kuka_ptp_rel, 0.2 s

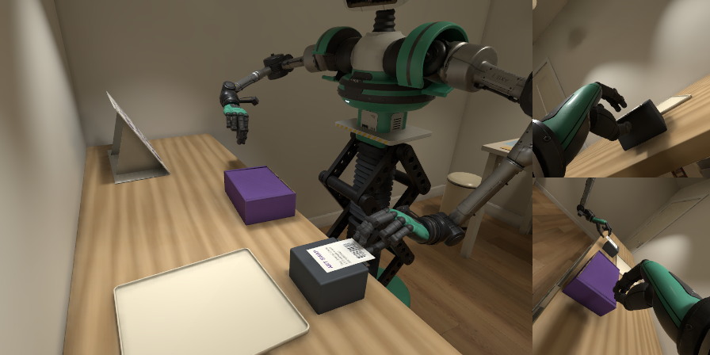R joints 64 69 -77 103 -41 46 91, 447 -152 159, 18 41 -89, 1 91 42, 0, tips 15 41 124, 23 50 125, 7 50 125, -10 41 60, -21 40 55. L joints 20 84 -84 102 -90 -77 163, 391 412 78, 89 -4 -44, -44 3 -90, 28, tips 15 -25 124, 24 -69 125, 6 -68 125, -10 -40 66, -21 -39 59. Torso joints 321. Base. Camera 830 833 475, -40 -83 -39, -90 44 1

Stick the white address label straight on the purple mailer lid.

R: PTP_REL {A1 0.00, A2 0.03, A3 0.00, A4 0.05, A5 0.00, A6 -0.02, A7 0.00}
L: PTP_REL {A1 0.49, A2 -0.48, A3 0.59, A4 -0.51, A5 0.20, A6 1.05, A7 0.02}
L: GRIP(28.8)
